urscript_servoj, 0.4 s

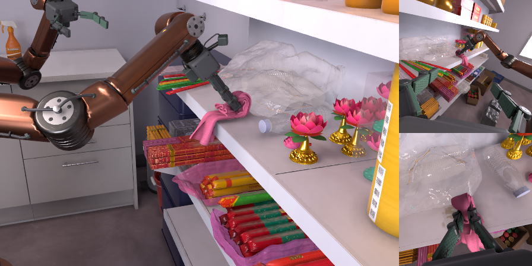R joints 77 44 -24 62 -133 85 18, 851 -258 1120, 63 1 -78, 1 -100 -1, 12. L joints 41 54 15 116 -81 76 -14, 514 176 1264, 50 -81 -30, -86 -50 -7, 138. Torso joints 359. Camera 412 -1279 1491, 29 87 -39, 95 -31 1
servoj([1.3456, 0.7626, -0.4214, 1.0855, -2.3164, 1.4856, 0.3066]) # right
rq_move(233) # right
servoj([0.7158, 0.9462, 0.2560, 2.0213, -1.4199, 1.3261, -0.2460]) # left
rq_move(0) # left
set_torso([0.359])

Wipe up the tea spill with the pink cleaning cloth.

servoj([1.3835, 0.6905, -0.4714, 1.0981, -2.3513, 1.5163, 0.3986]) # right
rq_move(242) # right
servoj([0.7163, 0.9470, 0.2558, 2.0200, -1.4206, 1.3263, -0.2457]) # left
